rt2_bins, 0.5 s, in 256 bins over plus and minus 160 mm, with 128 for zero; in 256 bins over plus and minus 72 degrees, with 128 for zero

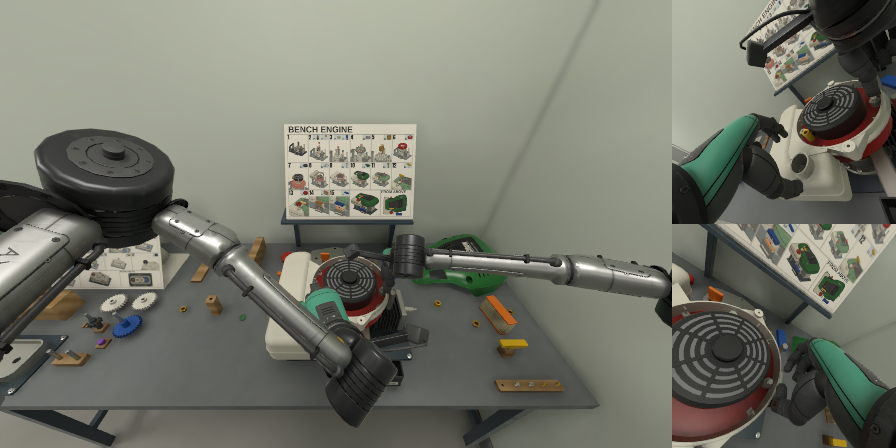R 473 -130 237, 0 0 -100, 98 -21 0, 9, tips 18 30 106, 18 65 108, 6 43 74, -10 40 66, -22 39 59. L 349 23 274, 31 16 -94, -88 -32 -34, 69, tips 15 -5 124, 24 -89 126, 6 -89 125, -10 -40 66, -21 -39 60. Base. Head 0 35. Camera 95 1 702, 80 0 -59, 0 -100 0

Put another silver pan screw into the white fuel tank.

0 99 63 95 128 128 113 231 128 128 128 128 128 128 128 128 128 128 128 128 128 128 128 128 128 128 128 128 128 71 128 128 128 128 128 128 128 128 128 128 128 128 128 128 128 128 128 128 128 128
